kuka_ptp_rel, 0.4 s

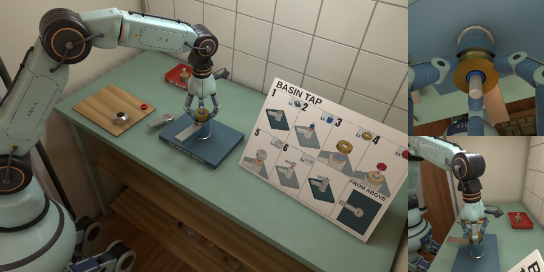R joints 28 22 78 5 69 111, 480 -244 123, 0 0 -100, -76 -65 0, 40, tips 0 -28 146, 24 14 145, -25 14 145. Torso joints 143. Base. Camera -186 -751 823, 58 43 -69, 60 -80 0

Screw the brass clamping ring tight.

PTP_REL {A1 0.01, A2 -0.02, A3 0.21, A4 0.00, A5 -0.32, A6 10.20}
GRIP(25.7)
